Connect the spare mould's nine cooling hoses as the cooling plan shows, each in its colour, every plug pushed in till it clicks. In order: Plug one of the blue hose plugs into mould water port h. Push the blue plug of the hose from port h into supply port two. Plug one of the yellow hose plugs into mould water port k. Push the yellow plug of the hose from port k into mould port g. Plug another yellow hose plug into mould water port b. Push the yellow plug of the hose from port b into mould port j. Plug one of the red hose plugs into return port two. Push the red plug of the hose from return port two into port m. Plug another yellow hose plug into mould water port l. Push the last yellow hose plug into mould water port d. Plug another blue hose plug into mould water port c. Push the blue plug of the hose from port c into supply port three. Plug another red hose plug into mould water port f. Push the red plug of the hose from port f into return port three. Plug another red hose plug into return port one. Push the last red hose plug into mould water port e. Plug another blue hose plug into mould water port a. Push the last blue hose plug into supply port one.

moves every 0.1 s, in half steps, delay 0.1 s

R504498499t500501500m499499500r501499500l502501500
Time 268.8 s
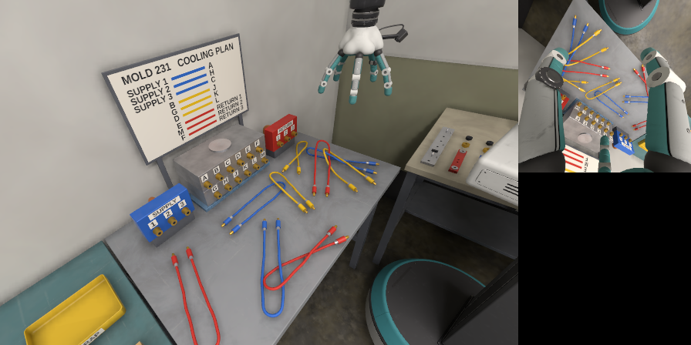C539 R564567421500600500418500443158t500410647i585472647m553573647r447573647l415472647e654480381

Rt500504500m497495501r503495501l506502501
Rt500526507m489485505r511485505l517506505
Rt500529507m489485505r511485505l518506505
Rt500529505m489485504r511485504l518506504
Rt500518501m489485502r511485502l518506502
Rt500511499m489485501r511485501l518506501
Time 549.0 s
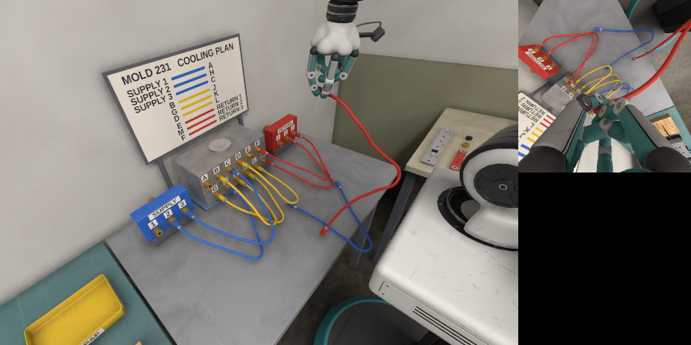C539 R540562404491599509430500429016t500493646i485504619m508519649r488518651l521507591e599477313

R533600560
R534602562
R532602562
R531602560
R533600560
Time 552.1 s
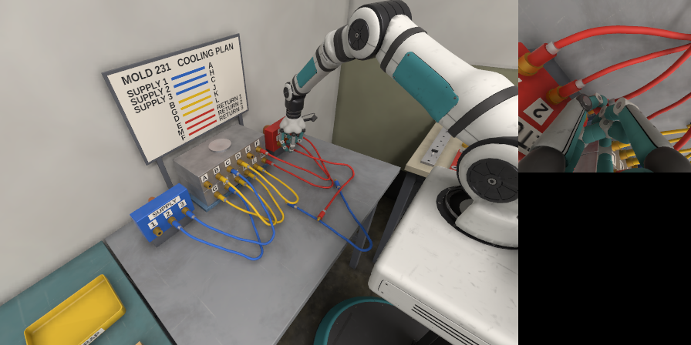C539 R526650475494600504441499419016t500493646i485504619m509518649r489518651l521507591e562529396

R497496503
R491494506502502501500
R489496507
R490496509
R492498508
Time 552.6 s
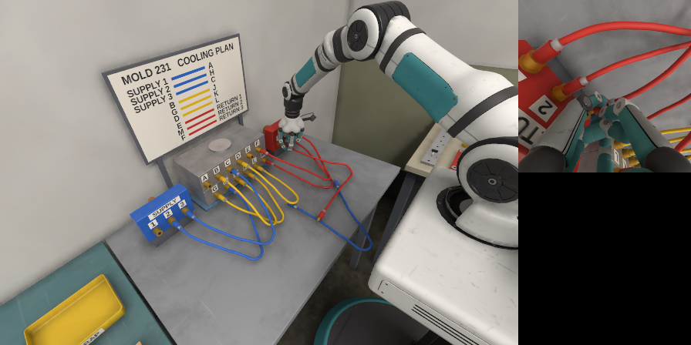C539 R524649477493600505440500420016t500493646i485504619m509518649r489518651l521507591e562529396

R493498506
hold
hold
hold
R493496506
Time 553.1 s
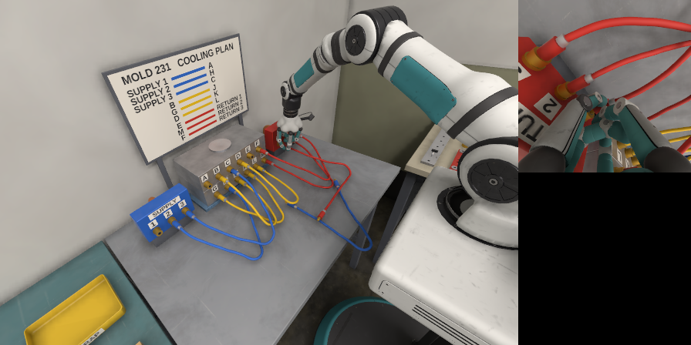C539 R523649478494600504440500420016t500493646i485504619m509518649r489518651l521507591e561531397

R488496509
R484494510
R484494510
R481492513
R477492516
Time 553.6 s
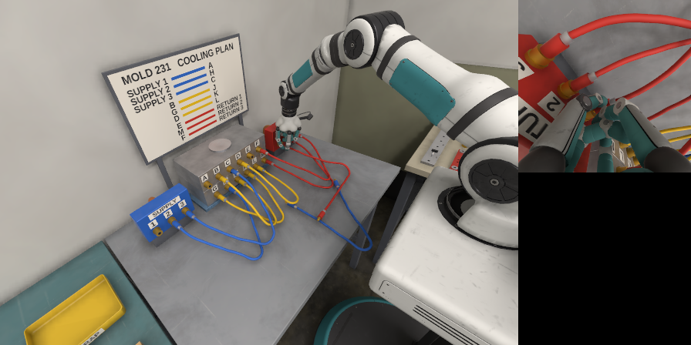C539 R521649479494600504440499420016t500494645i485504619m510519650r490518651l521507591e560534397

hold
Rl498499504
Rl496498508
Rl495497510
hold
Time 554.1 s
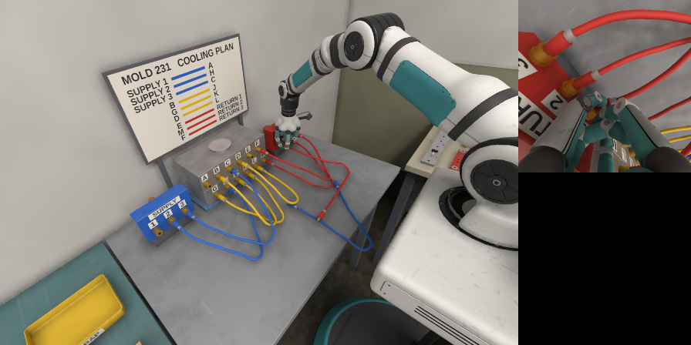C539 R521649480493600505440499420016t500493645i486504619m512518650r492518651l521507590e560534397

Rl495497511
R484492510l495497511
R491494504
R498496499
R503496495l500501500
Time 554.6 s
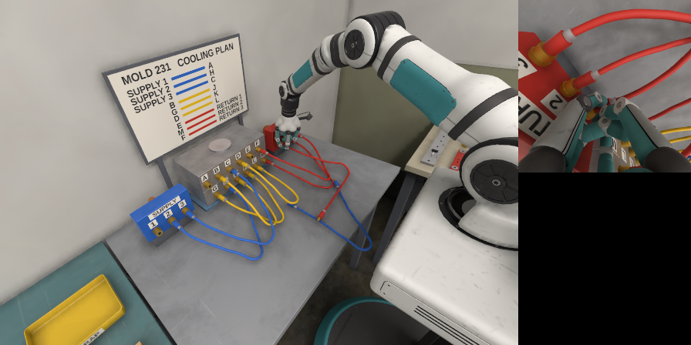C539 R521649480492600506440500420016t500493646i486504620m511518650r491518651l520506593e560533397

R505498495l501502498
R504498493l502503497
Rm491482490r510481489
Rl500499501
Rr511481489
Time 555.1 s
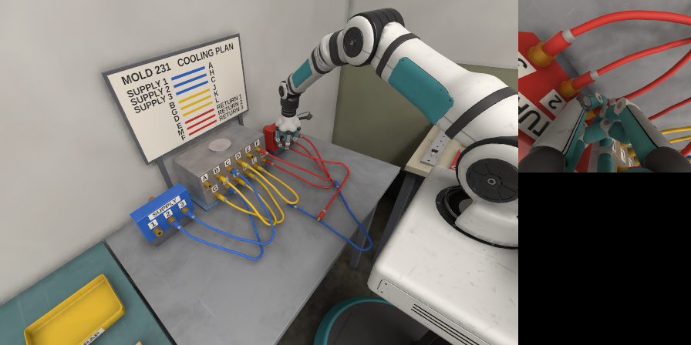C539 R521649479493600505440500420016t500493645i486505619m510519650r490518651l521508591e561532397

Rt500512492m496489494r505488494
Rt500486503m509502500r492504500
Rm512501500r491503500l499499502
Rt500487503m513500499r490502500
Rt500487502m510502499r494505499
Rm497500498r502502498
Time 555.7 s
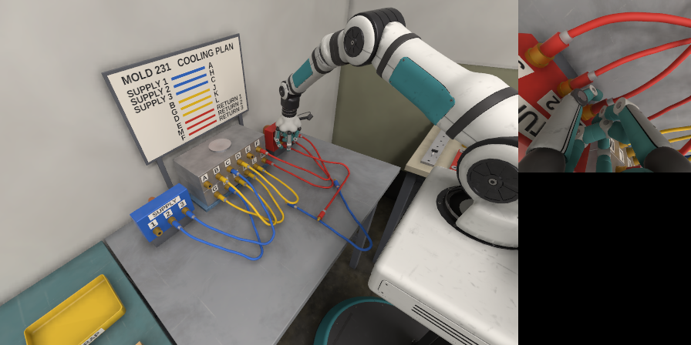C539 R521649479493600505440500420033t500480648i486504619m519519649r482520651l520507591e561532397

Rt500497499m493499498r505499497
Rt500504497m491499499r506497497
Rr504497498
hold
hold
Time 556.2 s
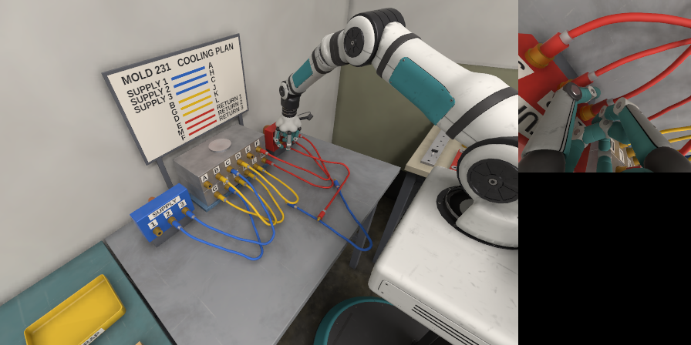C539 R521649479493600505440500420031t500477647i486504619m514519647r486519647l520507591e561532397

R508468492
R517438479500502500500
R528434446498518499500
R534454411495536497500
R531474393495548495500
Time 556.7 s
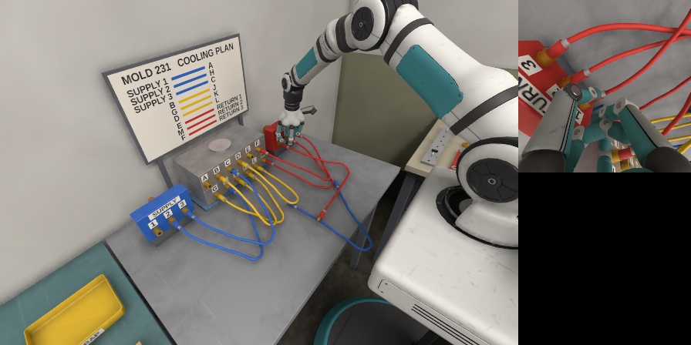C539 R525640473494600504436499423030t500478647i486504619m513519647r486519647l520507591e563521392

R527488386493558496500
R525496387491564496500
R526498388491566496500
R526500390489568497500
R524500391489568497500
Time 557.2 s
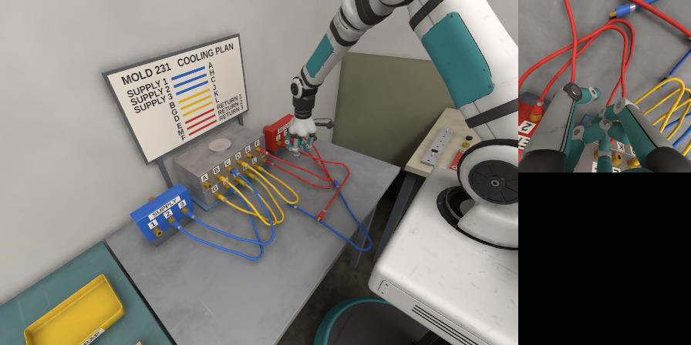C539 R533636443499600500405499468030t500478647i486504619m513519647r486519647l520507591e566502378

R524500391487568499500
R526500390488568501500
R528506390490566502500
R526516390491562504500
R522538400491554504500
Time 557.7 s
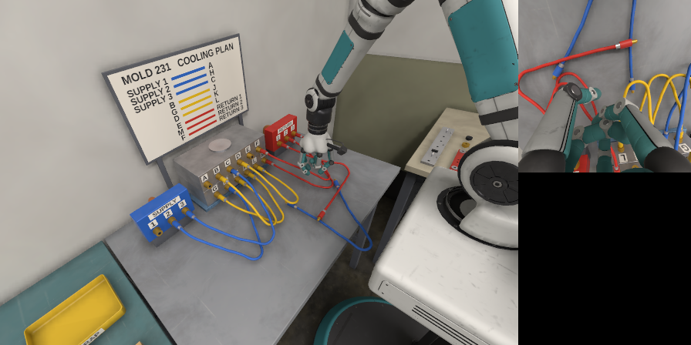C539 R539637416497600493403499526030t500478647i486504619m513519647r486519647l520507591e570492366

R519556417493544504500
R510562450496528501500
R503554479498512500500
R500532494
R502510500
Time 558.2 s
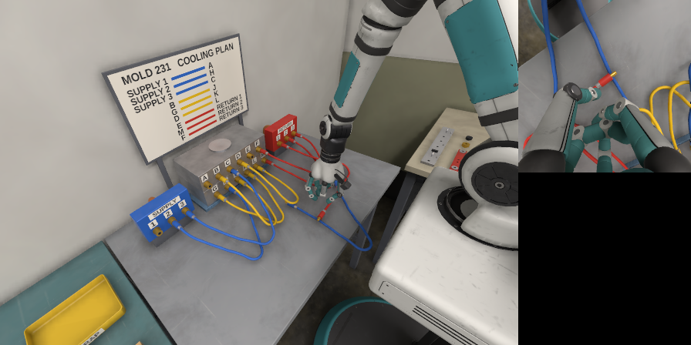C539 R542651395491599490422499562029t500478647i486504619m513519647r486518647l520507591e567494368

hold
hold
R501512496
R500526492
R500520494500498500500
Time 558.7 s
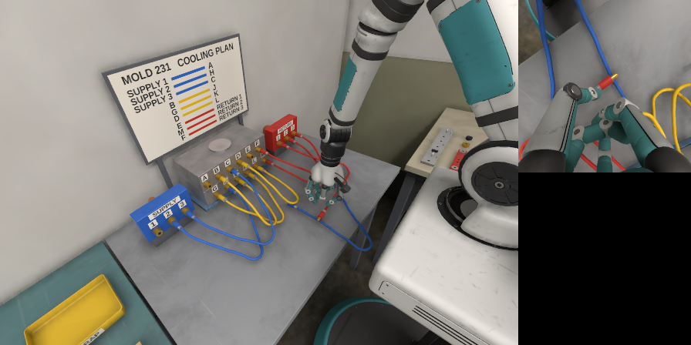C539 R543654394491599490422499562029t500478647i486504619m513519647r486518647l520507591e566496370

hold
R503498497
hold
hold
hold
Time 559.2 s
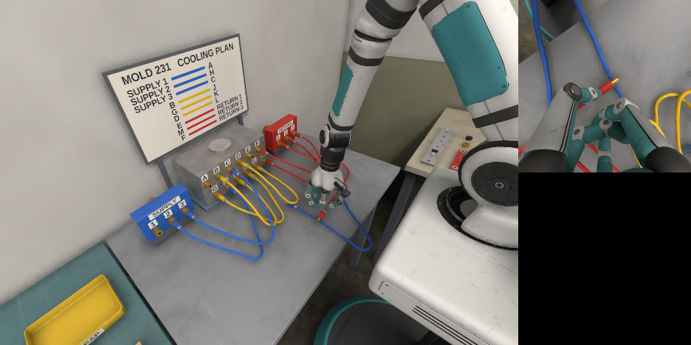C539 R542656393491599490421499562029t500478647i486504619m513519647r486518647l520507591e565498371

R506522500502502500500
R510544498
R504546493502502500500
R497532488
R496516491
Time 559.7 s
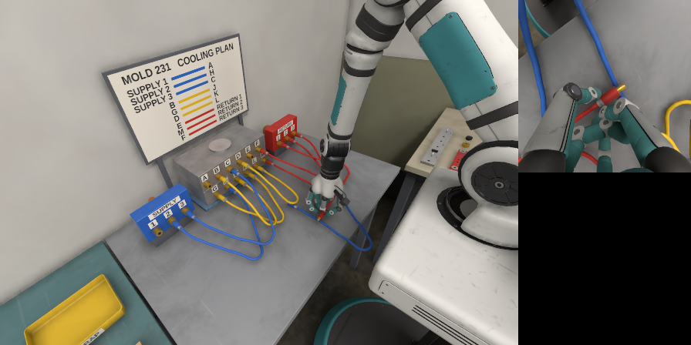C539 R543665392491599491422499563029t500478647i486504619m513519647r486518647l520507591e562503376

hold
R502498500500500500500
hold
hold
Rt500510500m496494500r505494500
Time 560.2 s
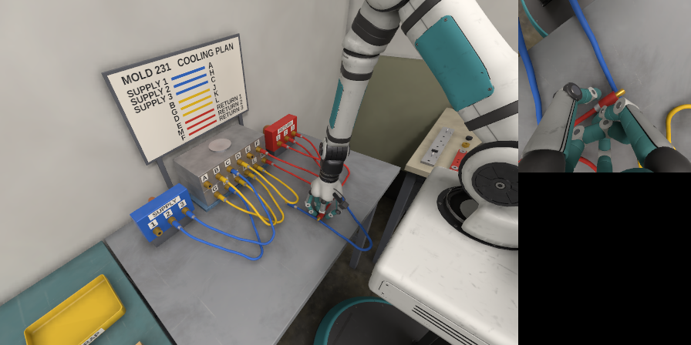C539 R543666392492599491422499563029t500478647i486504619m513519647r487518647l520507591e560505377

hold
Rm496494500r504494500
Rt500504499m496494499r503495499
Rt500505499m496493499
Rt500508497r504494498
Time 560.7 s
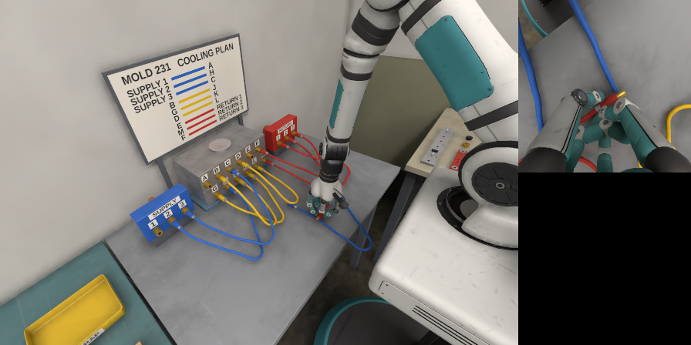C539 R543666392491599491422499563015t500485648i486504619m510514648r491512647l520507591e560505377

Rt500513494m495492498r506493498
Rt500515491m494490496
Rt500513492m492487492r507491496
Rt500511493m493488493r507490494
hold
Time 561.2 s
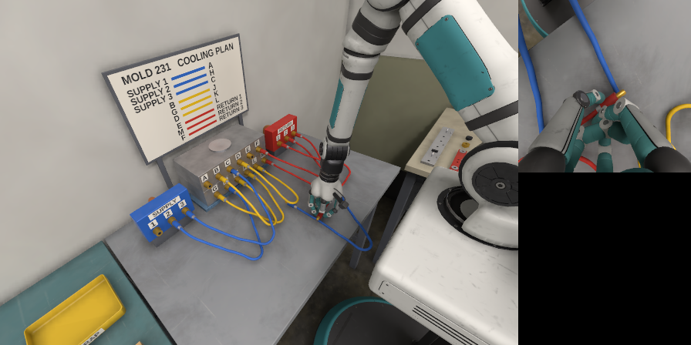C539 R543666392491599491422499563012t500487647i486504619m509512649r492511649l520507591e561504377

hold
R501500498t500510494m500501498r500499498
Rt500525486m490488492r509488492
hold
Rt500521488m491485491r509485491
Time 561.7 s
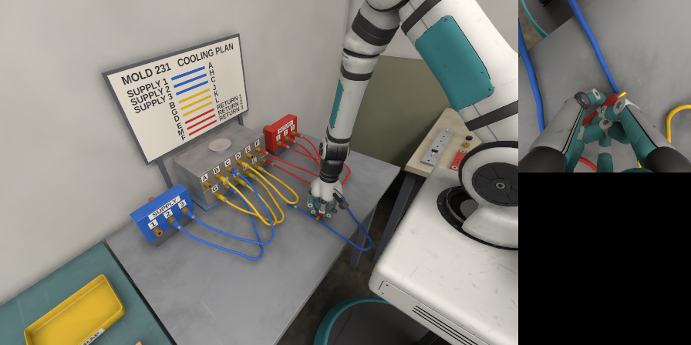C539 R543666392492599491422499563012t500489646i486504619m509514649r492512648l520507591e560505377

Rm491483490r509484490
hold
hold
hold
R502500500
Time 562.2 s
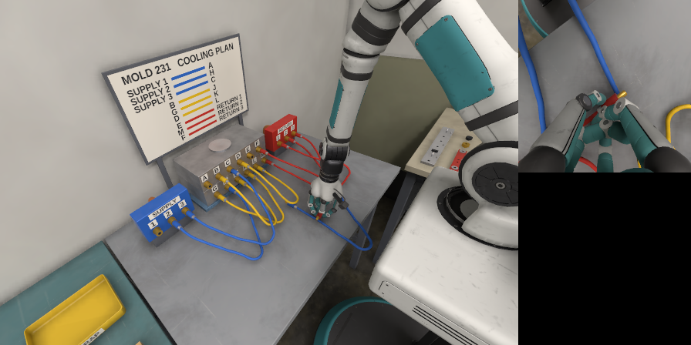C539 R543666392492599491422499563012t500490647i486504619m509514649r493513648l520507591e560505377

hold
hold
Rt500489501m503503500r495506500
Rt500486503m505505500r494505500
Rt500486502m506505500r494505500
Rt500486501m504504499r494505500
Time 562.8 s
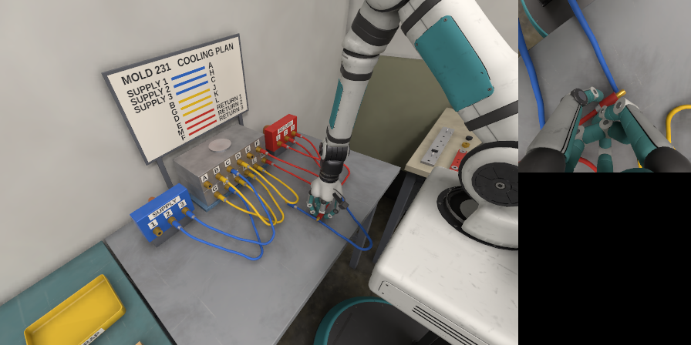C539 R542666392492599491422499563022t500482648i486504619m511517649r490515647l520507591e560505377

Rt500486501m500500499r495506500
Rt500486500m498499500r497504501
Rt500490499r501500501
Rt500500497r505496501
Rt500509498m499499500r507495500
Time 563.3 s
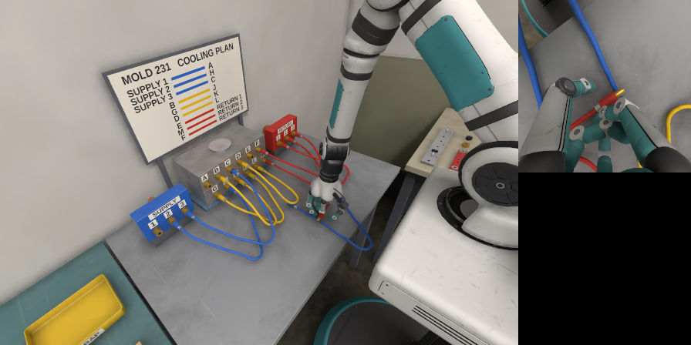C539 R543666392492599491422499563039t500464648i486504619m512518649r486519648l520507591e560505377

Rt500511500r507496500
Rr506496499
Rt500504501r503498500
Rr498501500
R498494500r496503500
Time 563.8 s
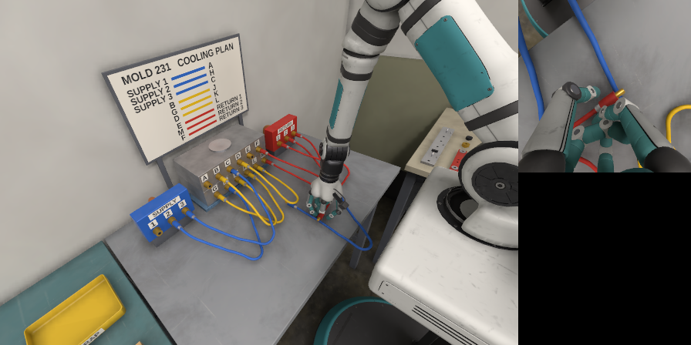C539 R543666392492599491422499563024t500475648i486504619m512517649r494514648l520507591e560505377

R495492503r492504500
R497494503t500501500m500500499r495503500
Rm501501499
Rt500501499m501501498r499501499
Rt500501499
Rt500507499m498496499r503496499
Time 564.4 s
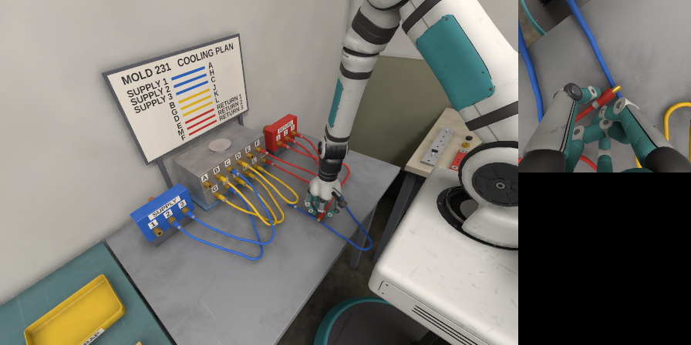C539 R542665392492599491422499563028t500477648i486504619m512517648r488517647l520507591e560504376

Rt500511500m496494500r504494500
Rm496494500r504494500
Rt500510499m496495500r504495500
Rt500511497m496494499r503495499
Rt500514494m495492497r505493498
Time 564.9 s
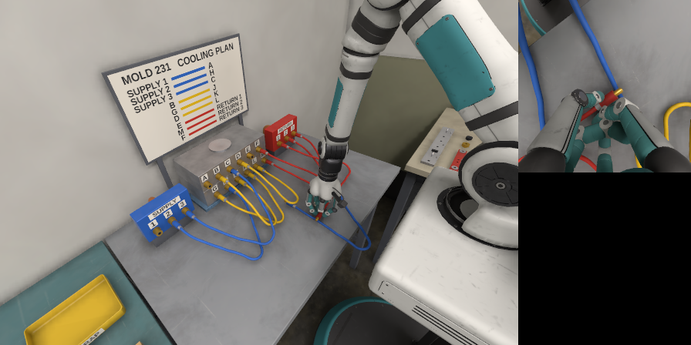C539 R542665392492599491422499563015t500486648i486504619m509513648r491513648l520507591e560504376

Rt500515491m494489496r505491497
Rt500509494m493487493r506490496
Rt500504497m493485492r507486493
Rt500500498m495486492r507486492
hold
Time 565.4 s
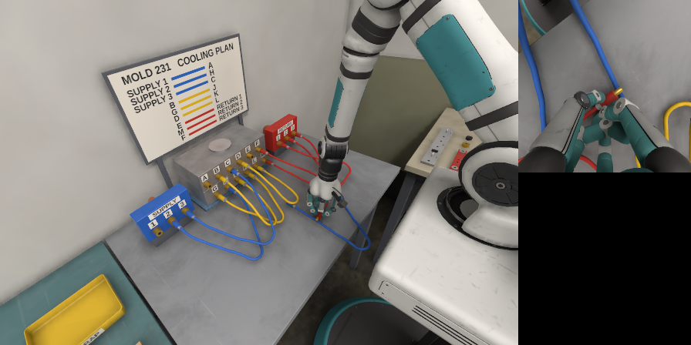C539 R542665392491599491422499563013t500486648i486504619m508512649r491512649l520507591e560504376

hold
hold
Rt500517493m494496497r505497497
Rt500526485m488489490r511489490
Rt500525486
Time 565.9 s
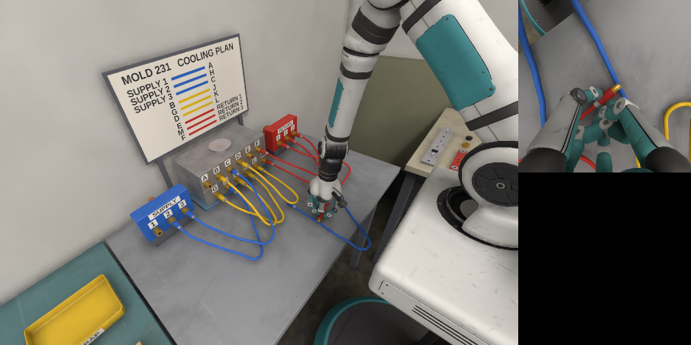C539 R542665392491599491422499563009t500481649i486504619m507506646r493507647l520507591e560504376

Rt500522487m489486488r511485489
Rm490485488
hold
hold
hold
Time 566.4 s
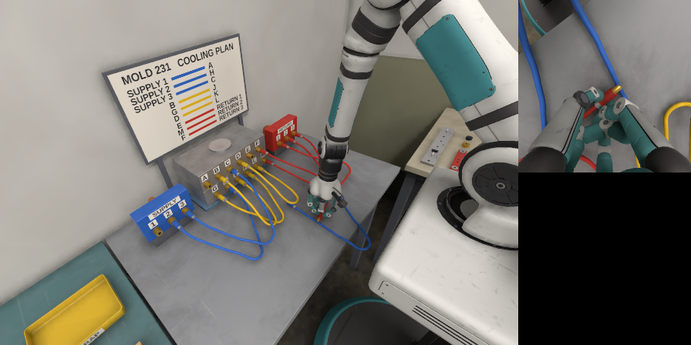C539 R542665392492599491422499563009t500484649i486504619m507507646r493508647l520507591e560504376

hold
R502488500
R502476501
R496460509500502500500
R486448520500506500500
R474444529500522500500
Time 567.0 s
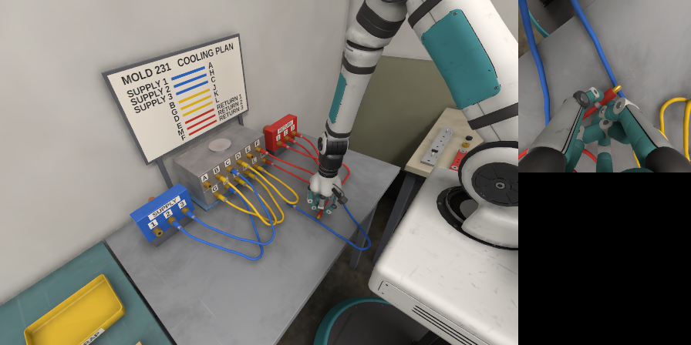C539 R541660393491599491422499563009t500484649i486504619m507507646r493508647l520507591e562500373

R466446535502540500500
R462452538501550498500
R464458536500554498500
R464466536500554500500
R466472535502554500500
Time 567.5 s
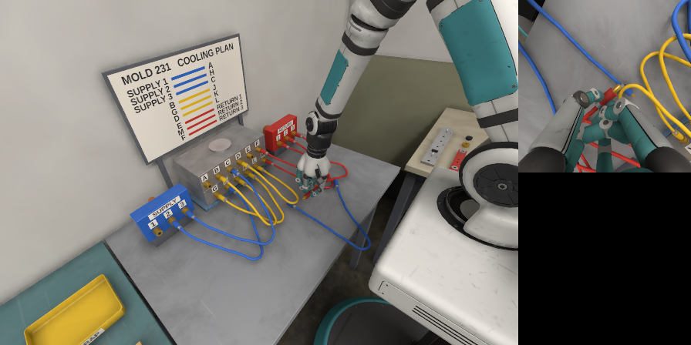C539 R533648402490599495446499584009t500485649i486504619m507508646r494509647l520507591e565494366

R465476533501556498500
R465478533500556498500
R465480533500556500500
R467482535500556500500
R466482535500554498500
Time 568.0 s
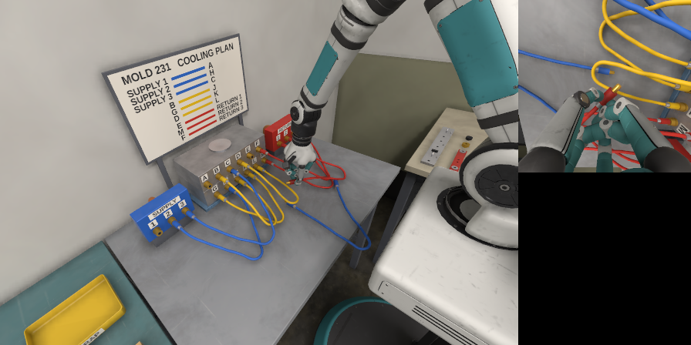C539 R522640412491600501500499600009t500484649i486504619m508507646r494509647l520507591e562494365

R464482536500554498500
R462484536500556498500
R460484539500556498500
R457486544500554498500
R452486547500552500500
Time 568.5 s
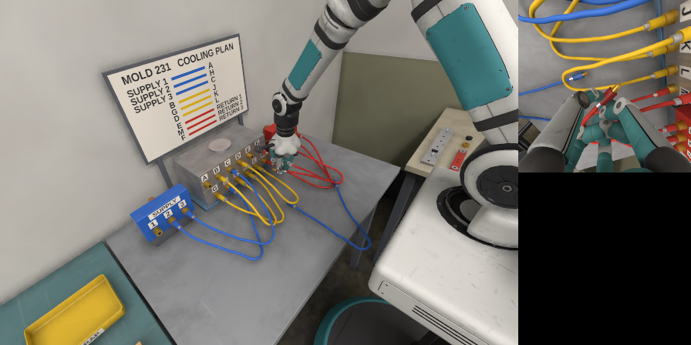C539 R511636423494600504550500587009t500484649i486504619m508507646r494509647l520507591e558498367

R445494553500544500500
R444502557500532500500
R450510549500516500500
R464514536
R482510517
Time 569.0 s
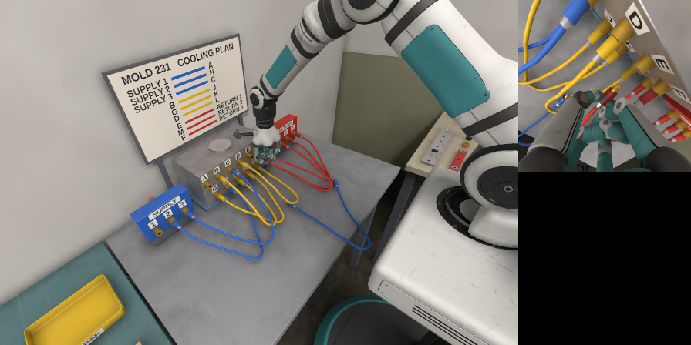C539 R496636437497600505576499564008t500485649i486504619m508507646r494509647l520507591e550509374

hold
R502496500
hold
hold
R502498500500502500500
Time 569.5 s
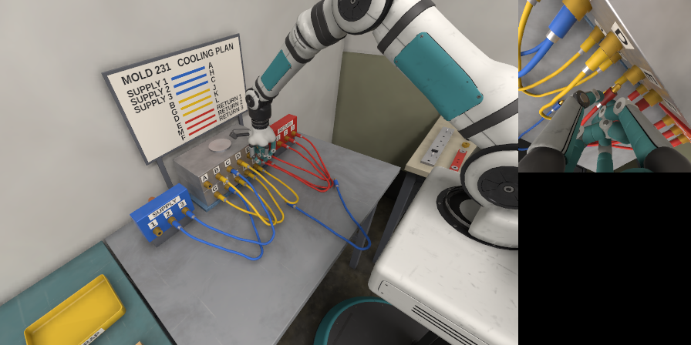C539 R494638439496600505576499565009t500485649i486504619m508508646r495509647l520507591e548511375

R500498500498508499500
R497498503495518497500
R497498503497518495500
R500498502499510496500
R502498500
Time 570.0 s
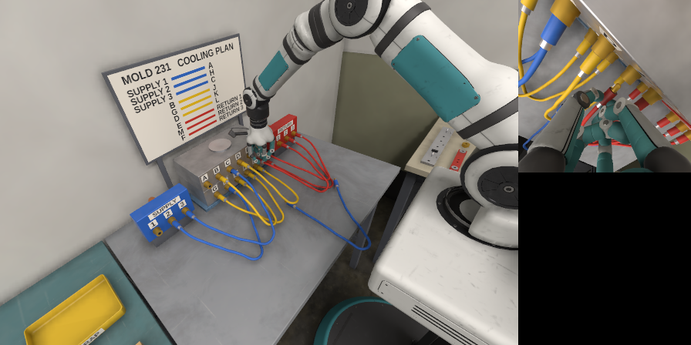C539 R493638440499600504582499557009t500484649i486504619m508507646r495509647l520507591e547513376

hold
hold
R497498503495504497500
R492496508490506494500
R490498511493504496500
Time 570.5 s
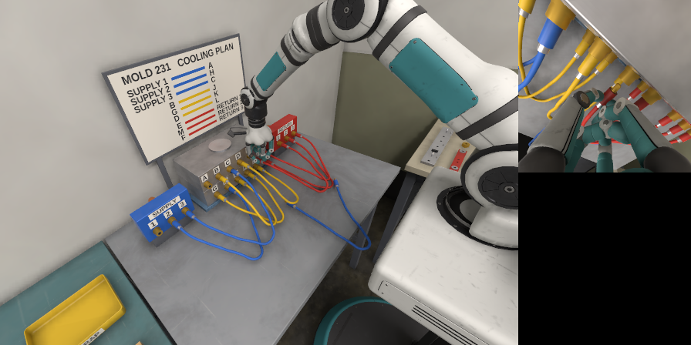C539 R492637441501600501584498554009t500485649i486504619m508507646r495509647l520507591e546515377

R492498510
R494498508
R495498505
hold
hold
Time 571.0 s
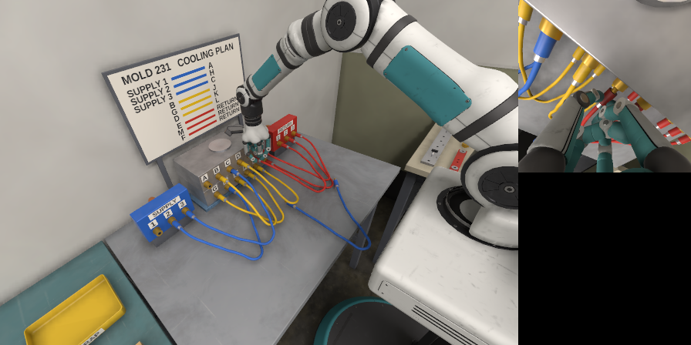C539 R490638442503600499585498553009t500485649i486504619m508508646r494510648l520507591e544519379

R499498504
hold
hold
R498496507506500507500
R494496510511500512500
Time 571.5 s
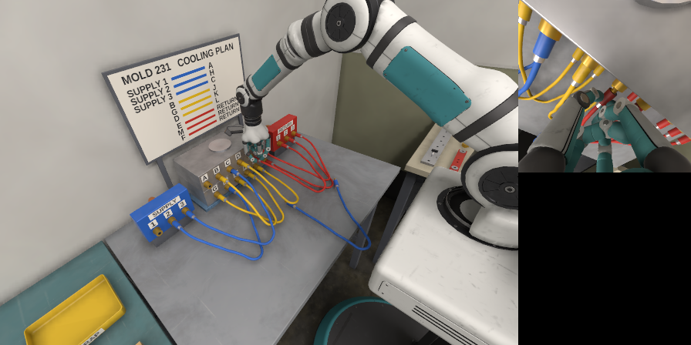C539 R490638443502600499584498553009t500485649i486504619m507508646r494509648l520507591e544519379

R491494513
R487492516
R484492520
R485492522
R486492520505502503500
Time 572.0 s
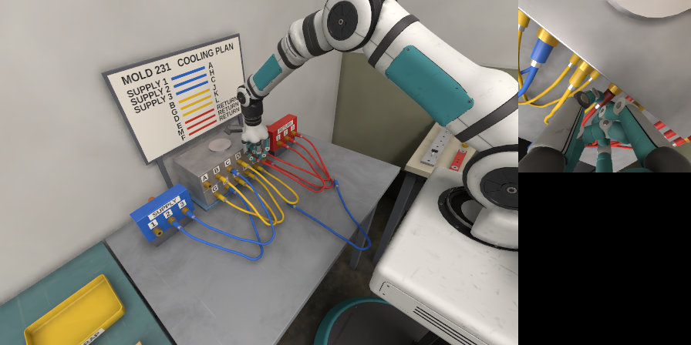C539 R489637444499600502584500554009t500485648i486504619m505508646r491510648l520507591e545519379

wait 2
Ri498502496
R495498512i497503494
Ri496503492
R496498509i495504492
R501500504i495504492
R507500496
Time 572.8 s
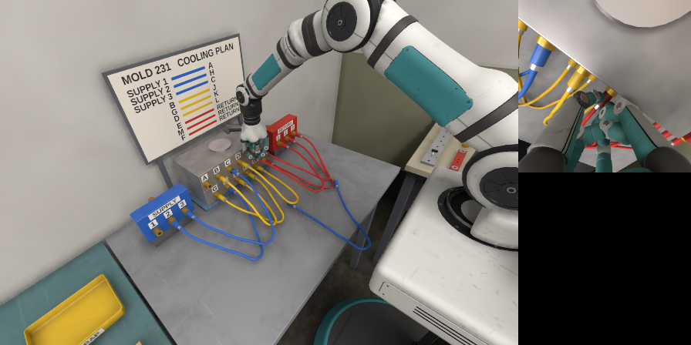C539 R488637445499600503585499553008t500487648i485505617m503508645r490511649l520508590e544519379

R511502493
R512502491
R512502491
hold
hold
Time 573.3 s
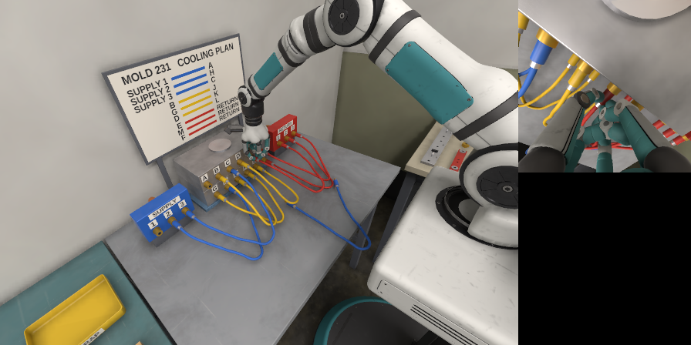C539 R489637444497600505585500553007t500486648i485506616m507506646r494509647l520508590e545516378

hold
Rt500490500i499500500m504507500r495506500
Rt500486502m503507500
Rt500486502m501508501
Rt500487501m503507500r495506500
Rt500497499i499501498m505507501r496505500
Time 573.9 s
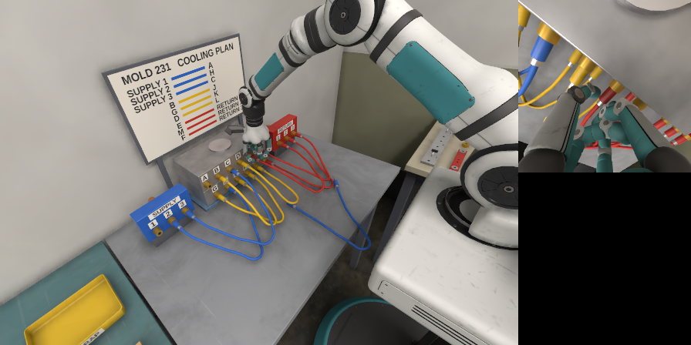C539 R489637444498600504585500553022t500474650i485504619m509512645r491513647l520508590e546516377

Rt500504498m504505501
Rt500508496
Rt500508497
Rt500506496
Rt500501500
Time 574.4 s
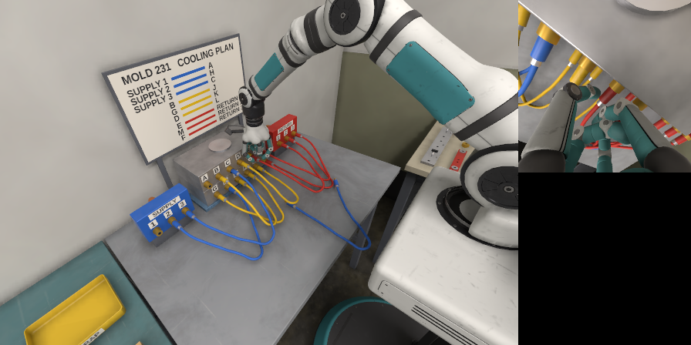C539 R489638444498600504585499553029t500477646i486504619m513518646r487518647l520507591e546516378

Rt500499501
hold
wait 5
R514470490
R534448479
R573460471500508502500
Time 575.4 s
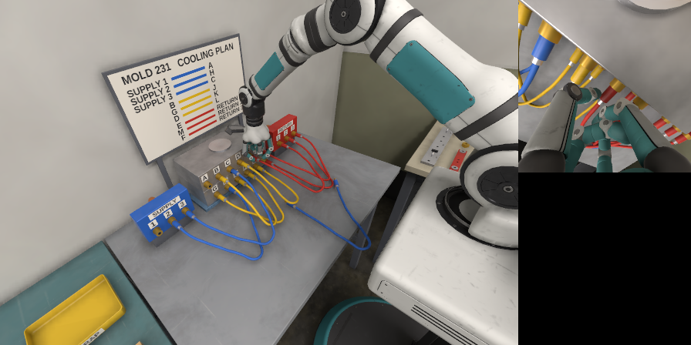C539 R490636443498600504585499553029t500478646i486504619m513518647r487518647l520507591e547514377

R610490469500518502500
R627502471502524501500
R627502471504528501500
R626502469504530501500
R626504469504532499500
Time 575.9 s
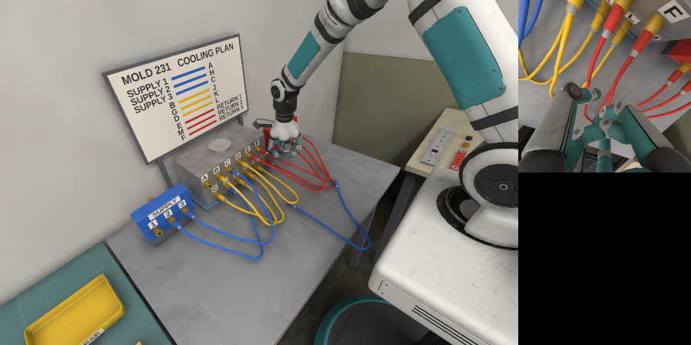C539 R518631435497600507593500538029t500478646i486504619m513518647r487518647l520507591e561498370

R626504469504534499500
R627506471504534499500
R625514471504532499500
R619528472504530499500
R600554479504526499500
